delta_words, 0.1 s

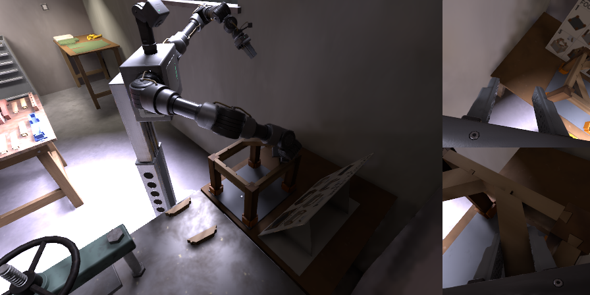R 271 737 838, 6 75 66, 100 0 -8, 32. L 170 395 1339, 62 73 -29, -43 0 -90, 45. Base. Camera 1801, -3 63 78, 100 4 0

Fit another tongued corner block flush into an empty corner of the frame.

R down 23 near 2 tipnear 2 tipleft 1 close 31 L down 1 B500500500
